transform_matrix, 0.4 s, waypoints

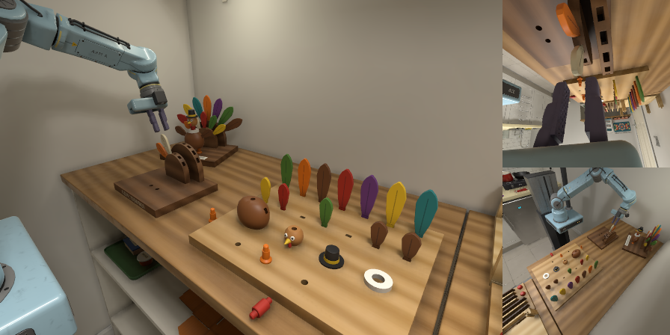R 566 236 174, -2 -43 -90, 100 -3 -1, 19. Base. Camera 144 -491 363, 69 62 -38, 66 -75 -1
matrix: 0.019 1.000 -0.024 0.566 0.900 -0.028 -0.434 0.236 -0.435 -0.014 -0.900 0.174; gripper: 0.019
base: 0.000 0.000 0.000

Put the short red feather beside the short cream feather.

matrix: 0.016 1.000 -0.011 0.593 0.971 -0.018 -0.238 0.135 -0.238 -0.007 -0.971 0.179; gripper: 0.020
